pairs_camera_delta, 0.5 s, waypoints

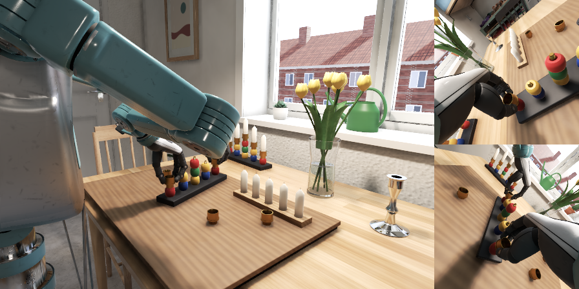R -139 97 810, -1 97 23, 79 -14 59, 21, tips 17 30 124, 24 65 125, 6 67 125. L -6 54 998, 0 98 22, -89 -10 45, 22, tips 16 -28 124, 24 -66 125, 6 -65 125. Base. Camera 374, 0 -97 -23

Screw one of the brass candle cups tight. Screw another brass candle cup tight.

R: position x=+4 y=+0 z=-2 rotation rx=-0.4 ry=+19.2 rz=+3.6 grip=-15 thumb thumb_x=-2 thumb_y=+13 thumb_z=-4 index index_x=-1 index_y=-5 index_z=-1 middle middle_x=+0 middle_y=-5 middle_z=-2 | L: position x=+0 y=+0 z=-1 rotation rx=+0.2 ry=+18.8 rz=+4.1 grip=-15 thumb thumb_x=-1 thumb_y=-8 thumb_z=-2 index index_x=-1 index_y=+4 index_z=-1 middle middle_x=+0 middle_y=+6 middle_z=-2
